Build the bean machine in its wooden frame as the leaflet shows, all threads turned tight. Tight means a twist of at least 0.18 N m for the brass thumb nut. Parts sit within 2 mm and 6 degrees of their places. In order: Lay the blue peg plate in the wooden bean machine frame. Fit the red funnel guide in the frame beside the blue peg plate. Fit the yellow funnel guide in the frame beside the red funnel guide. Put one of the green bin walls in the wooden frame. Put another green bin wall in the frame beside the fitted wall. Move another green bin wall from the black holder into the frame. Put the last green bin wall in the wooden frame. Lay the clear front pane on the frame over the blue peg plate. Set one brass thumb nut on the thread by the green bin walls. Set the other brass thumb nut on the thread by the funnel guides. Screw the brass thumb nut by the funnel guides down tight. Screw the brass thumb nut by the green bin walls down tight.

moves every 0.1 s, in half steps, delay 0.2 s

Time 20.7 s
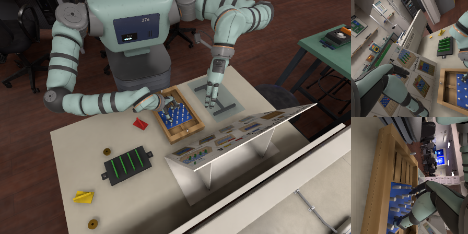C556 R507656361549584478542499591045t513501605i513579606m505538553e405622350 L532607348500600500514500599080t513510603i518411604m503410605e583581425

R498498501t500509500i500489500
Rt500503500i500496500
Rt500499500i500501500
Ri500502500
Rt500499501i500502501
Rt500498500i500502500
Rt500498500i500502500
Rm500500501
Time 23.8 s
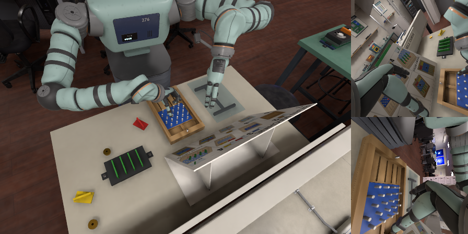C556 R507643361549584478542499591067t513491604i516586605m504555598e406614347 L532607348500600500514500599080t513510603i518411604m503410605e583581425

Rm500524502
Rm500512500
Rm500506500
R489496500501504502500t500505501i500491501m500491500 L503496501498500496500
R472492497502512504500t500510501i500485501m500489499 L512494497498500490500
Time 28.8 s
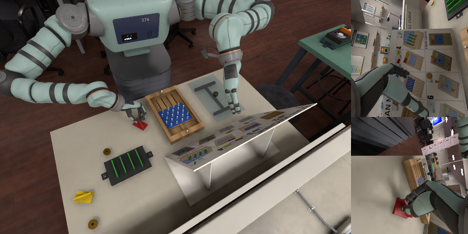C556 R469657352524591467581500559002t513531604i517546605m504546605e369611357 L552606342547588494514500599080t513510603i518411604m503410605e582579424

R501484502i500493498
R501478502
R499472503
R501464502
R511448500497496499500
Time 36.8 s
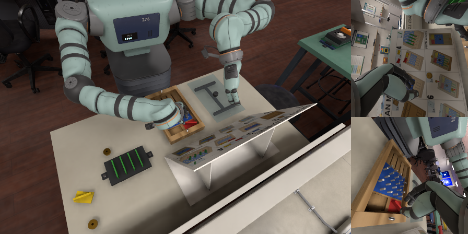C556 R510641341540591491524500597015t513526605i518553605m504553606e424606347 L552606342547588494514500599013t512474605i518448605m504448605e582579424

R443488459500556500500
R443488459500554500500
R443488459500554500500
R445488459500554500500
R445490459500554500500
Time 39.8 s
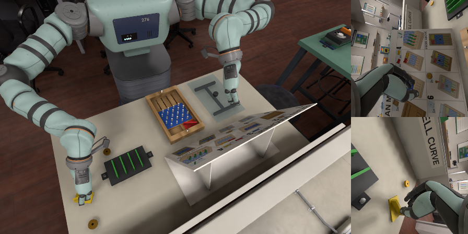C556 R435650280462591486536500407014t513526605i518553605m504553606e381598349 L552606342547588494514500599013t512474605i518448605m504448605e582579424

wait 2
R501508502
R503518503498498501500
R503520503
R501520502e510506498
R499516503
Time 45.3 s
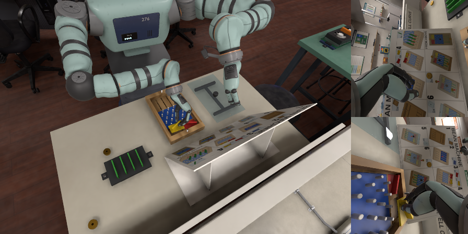C556 R511648346478587457582492443001t513533605i518547605m503546605e432603349 L552606342547588494514500599013t512474605i518448605m504448605e582579424

hold
R498498501501496502500
R498502501501492502500
R496506500496494502500
R496510500492498501500t500511496
R497512497492500501500
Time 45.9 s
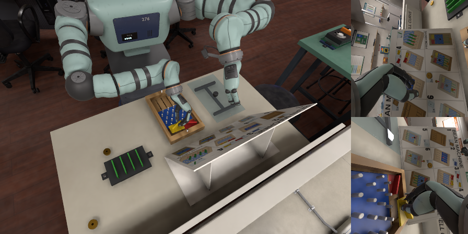C556 R510650346479587455584493446001t513533605i518547605m503546605e432603349 L552606342547588494514500599013t512474605i518448605m504448605e582579424

R497512497494502501500
R497510499
R496508502
R497504503
hold
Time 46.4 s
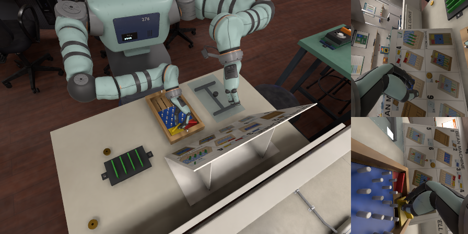C556 R510653345478585451584491446001t513533605i518547605m503547605e432606349 L552606342547588494514500599013t512474605i518448605m504448605e582579424

R500498504
R500498509
R500498509502500499500
R500498504506498499500
R499500503513498499500
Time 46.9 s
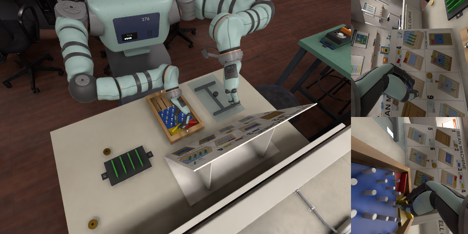C556 R511654346478585452584491446001t513533604i518547605m503547605e433606350 L552606342547588494514500599013t512474605i518448605m504448605e582579424

R498502501517500499500
R497502499517500499500
R499500498513500499500
R497500499508500499500
R497498499
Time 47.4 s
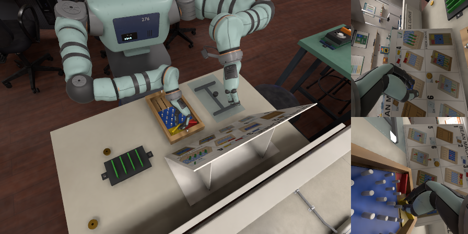C556 R510655345479590462584497446001t512533604i518547605m503547605e430606349 L552606342547588494514500599013t512474605i518448605m504448605e582579424

hold
hold
R498498501t501508498i499494498m500497499
Rt500503499i500498499m500499499
Rt500499500i500501500m500501500
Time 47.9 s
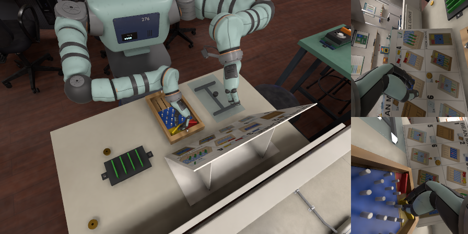C556 R510655345479591465584498446002t512532605i518546605m503546605e430606349 L552606342547588494514500599013t512474605i518448605m504448605e582579424

Ri500502500m500502500
Rt500499500i500502500m500502500
Rt500498500i500503500m500503500
Rt500496500i500504500m500504500
Ri500503500
hold
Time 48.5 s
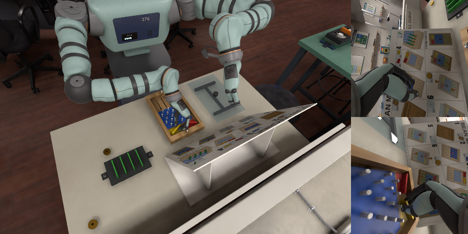C556 R511656345479591465584498446008t512529605i518550605m503550605e430606349 L552606342547588494514500599013t512474605i518448605m504448605e582579424

Rm500503501
hold
hold
R498496501
Rm500502500
R498494501
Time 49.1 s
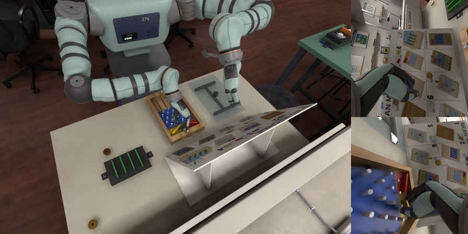C556 R510655345479591465584498446013t512527605i518552605m503552605e430606349 L552606342547588494514500599013t512474605i518448605m504448605e582579424

R496488502
R496482502
R499472503m500499500
R496460502500498500500
R485450491500490500500
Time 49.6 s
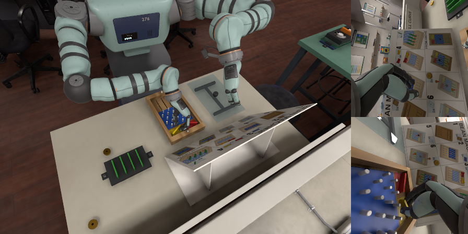C556 R510653345479591465584498446013t512527605i518552605m503553605e430604348 L552606342547588494514500599013t512474605i518448605m504448605e582579424

R472448480504482500500m500499500
R454462465508468499500
R443476455510456498500
R436486449510450498500
R434490448511450500500
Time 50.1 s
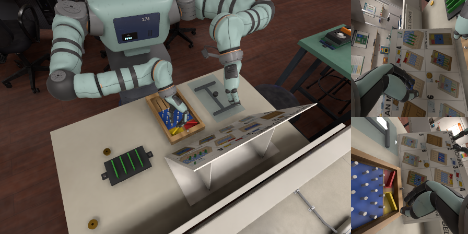C556 R504642339486593465593500463013t512527605i518552605m503552605e412599344 L552606342547588494514500599013t512474605i518448605m504448605e582579424

R434494448511450500500
R436496447509450500500
R437500445509450500500
R439506446510450502500
R443510449510450502500
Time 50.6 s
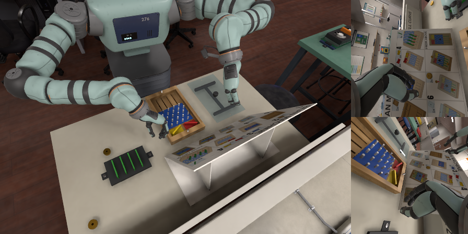C556 R485641322503596473599501515013t512527605i518552605m503552605e390598346 L552606342547588494514500599013t512474605i518448605m504448605e582579424

R449514457510452502500
R465520474505468502500
R481520486500486500500
R489516496500496500500
R496512502
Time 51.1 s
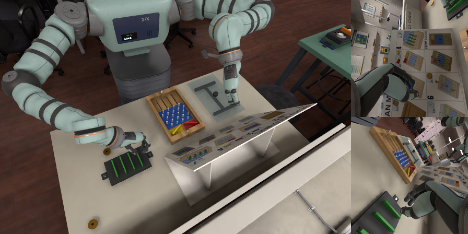C556 R474646312510598481589500547013t512527605i518552605m503552605e389603347 L552606342547588494514500599013t512474605i518448605m504448605e582579424

hold
hold
hold
hold
hold
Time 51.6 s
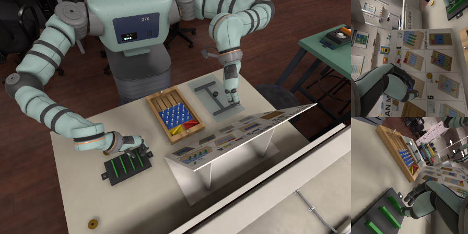C556 R473648312510598482588500547013t512527605i518552605m503552605e389604347 L552606342547588494514500599013t512474605i518448605m504448605e582579424

R499508503500498500500
R499518503
R499522503
R501520502
R501514502
R499510503
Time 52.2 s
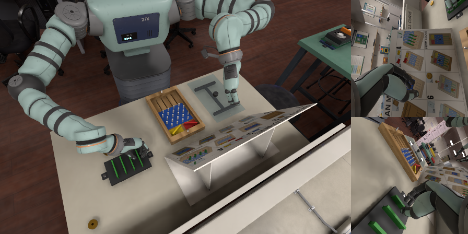C556 R473654312510598482588500548013t512527605i518552605m503552605e390607347 L552606342547588494514500599013t512474605i518448605m504448605e582579424

R499504503
R499500503
hold
hold
hold
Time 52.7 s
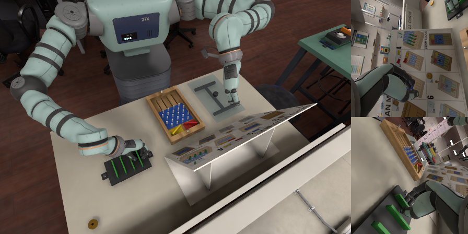C556 R473655312510598482588500548013t512527605i518552605m503552605e390608348 L552606342547588494514500599013t512474605i518448605m504448605e582579424

Rt500506500i500495500m500495500
hold
Rt500506500i500494500m500495500
Rt500506500i500494500m500494500
Rt500505500i500494500m500494500
R499492503t501505498i500497498m500499499
R499488503t501510496i499496497m500499498
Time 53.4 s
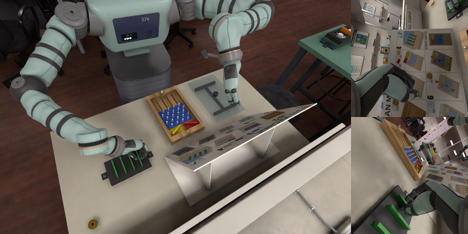C556 R473655312510598482588500548001t512532606i518546606m503546606e390608348 L552606342547588494514500599013t512474605i518448605m504448605e582579424

R499482503t502514494i499494496m500498497
R499474503t502512495
R501468502t501511496i500492497m501495498
R503456512
R506438530498500501500e489464496
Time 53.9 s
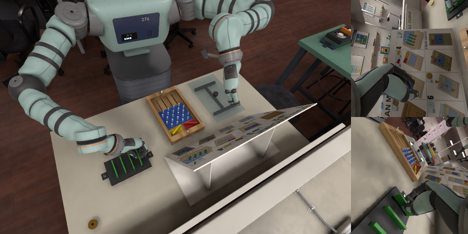C556 R473650312510598482588500548000t512534604i518546605m503546605e390605347 L552606342547588494514500599013t512474605i518448605m504448605e582579424

R511440556497500499500e482464499
R519460583497498497500
R522476600497498497500
R524486605497498497500
R527492606497498497500
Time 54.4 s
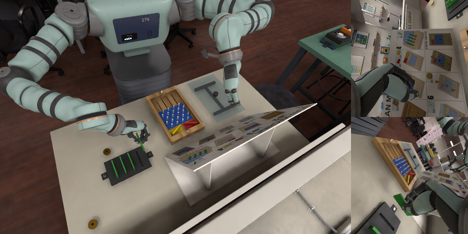C556 R477638329511597479587501548000t512534604i518545605m504546605e384598348 L552606342547588494514500599013t512474605i518448605m504448605e582579424

R527496606498498496500
R524502605498498496500
R524506605498498494500
R523512603499498494500
R522520602499498494500
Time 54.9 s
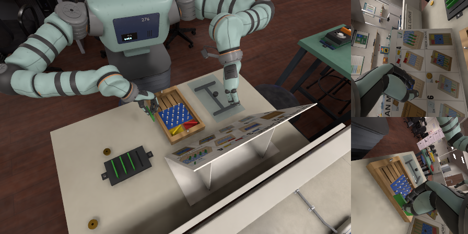C556 R484638358515596475587499550000t512534604i518545605m504546605e386597347 L552606342547588494514500599013t512474605i518448605m504448605e582579424

R517528580498498496500
R511530545499498498500
R504528520
R499520507
R496510502
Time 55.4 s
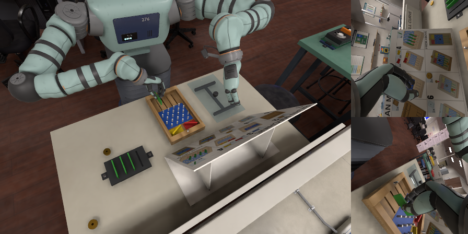C556 R488646375518595475586497551000t512534604i518545605m504546605e393605346 L552606342547588494514500599013t512474605i518448605m504448605e582579424

R498502501
hold
hold
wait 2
R501500502497502499500t502512496
R502504499496504500500
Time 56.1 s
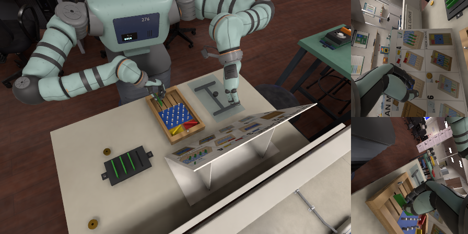C556 R488648375518595475586497551000t512534604i518545605m504546605e393607347 L552606342547588494514500599013t512474605i518448605m504448605e582579424

R503508501
R502512504497500499500
R499512503497500499500
R499512503497500499500
R499510503
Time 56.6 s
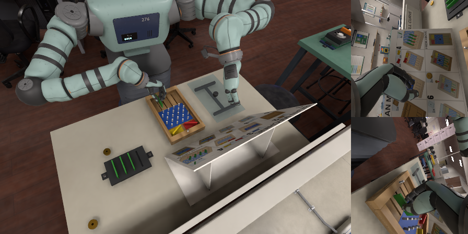C556 R488651375518594472587498550000t513534605i518546605m504546605e394610347 L552606342547588494514500599013t512474605i518448605m504448605e582579424

R499506503
R499502503
R499500503
R498500501
R496500500
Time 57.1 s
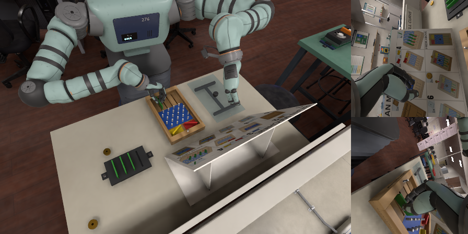C556 R489653375519594471587498550000t513534605i518546605m504546605e394612348 L552606342547588494514500599013t512474605i518448605m504448605e582579424

R496498500
R496498500
R497498503501500502500
R500500504503500503500
R500500504508500503500
